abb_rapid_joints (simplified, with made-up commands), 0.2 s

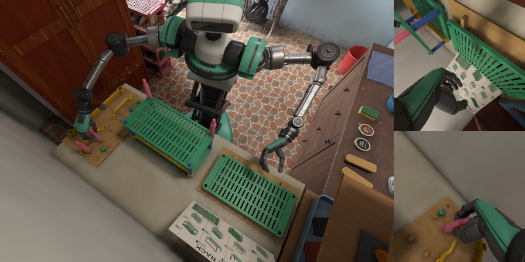R joints 84 66 -80 77 81 -50 7, 619 -424 919, 1 0 -100, 100 9 1, 15, tips 15 31 124, 24 61 125, 6 62 125, -10 40 60, -20 39 55. L joints 66 115 -78 123 2 6 -12, 477 459 1013, 91 36 -19, -29 90 33, 34, tips 15 -23 125, 21 -71 125, 4 -71 125, -12 -72 122, -27 -74 109. Torso joints 243. Base. Camera 822 240 1820, -43 -17 -89, -39 92 1
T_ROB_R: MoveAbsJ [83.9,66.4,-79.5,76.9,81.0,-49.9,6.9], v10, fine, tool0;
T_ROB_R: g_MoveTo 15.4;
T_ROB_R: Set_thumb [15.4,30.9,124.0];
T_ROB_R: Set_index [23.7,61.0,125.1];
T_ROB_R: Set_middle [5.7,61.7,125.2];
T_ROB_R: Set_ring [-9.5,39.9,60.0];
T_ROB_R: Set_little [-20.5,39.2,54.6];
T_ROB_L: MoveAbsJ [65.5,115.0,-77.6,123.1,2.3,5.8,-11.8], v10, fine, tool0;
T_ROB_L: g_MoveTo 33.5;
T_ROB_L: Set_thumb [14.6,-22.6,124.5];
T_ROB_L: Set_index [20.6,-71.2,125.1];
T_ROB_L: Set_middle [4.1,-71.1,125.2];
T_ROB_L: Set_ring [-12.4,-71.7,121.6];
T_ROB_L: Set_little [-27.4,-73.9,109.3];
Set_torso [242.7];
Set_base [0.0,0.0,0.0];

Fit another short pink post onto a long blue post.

T_ROB_R: MoveAbsJ [84.8,66.5,-79.0,77.2,81.0,-51.3,6.9], v50, fine, tool0;
T_ROB_R: g_MoveTo 0.9;
T_ROB_R: Set_thumb [16.4,45.9,120.0];
T_ROB_R: Set_index [22.7,53.0,123.1];
T_ROB_R: Set_middle [5.5,54.9,122.6];
T_ROB_R: Set_ring [-9.6,40.9,57.5];
T_ROB_R: Set_little [-20.5,39.3,52.9];
T_ROB_L: MoveAbsJ [65.6,115.0,-77.7,123.1,2.3,5.8,-11.8], v10, fine, tool0;
T_ROB_L: g_MoveTo 33.4;
T_ROB_L: Set_thumb [14.6,-22.7,124.5];
T_ROB_L: Set_index [20.6,-72.0,125.1];
T_ROB_L: Set_middle [4.2,-70.7,125.3];
T_ROB_L: Set_ring [-12.3,-71.1,121.7];
T_ROB_L: Set_little [-27.4,-74.0,109.3];
Set_base [0.1,0.0,0.0];
